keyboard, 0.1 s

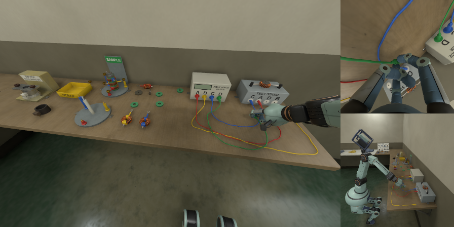R 430 415 398, -9 76 64, -11 -65 76, 17, tips 0 27 100, 10 2 142, -12 3 143. Base. Camera 1279, 0 70 71, 100 0 0

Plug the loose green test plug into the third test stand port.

> d19 r6 w5 e2 x15
